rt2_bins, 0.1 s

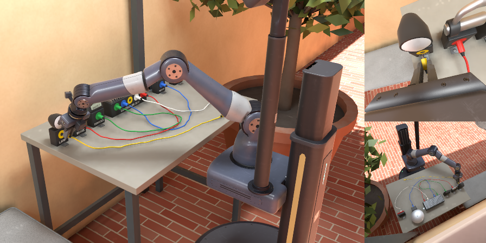R 656 392 60, 51 0 -86, 1 -100 0, 13. Base. Camera -562 1315 886, 52 -72 -46, -81 -59 1

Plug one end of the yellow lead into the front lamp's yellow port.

0 130 128 127 128 128 128 255 128 128 128
